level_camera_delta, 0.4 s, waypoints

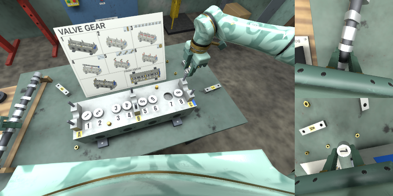R 191 418 378, 0 100 0, 28 0 -96, 34. L -535 471 133, -1 98 21, 100 0 5, 23. Base. Head -3 61. Camera 519, 0 87 49, 100 0 0

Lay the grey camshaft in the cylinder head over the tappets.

R459380445500500500490 L538389518503474501478 B500500500
